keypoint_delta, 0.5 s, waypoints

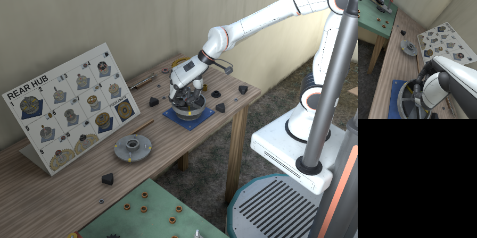R 12 876 1150, -4 99 9, -95 -1 -32, 0, tips 24 55 154, 26 79 156, 9 62 105, -14 57 94, -31 56 85. Base. Camera 957, -1 64 77, 100 1 0

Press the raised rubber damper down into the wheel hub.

R507506498502499501502499501t500500500i500500501m500500500r500500500l500500500 B500500500
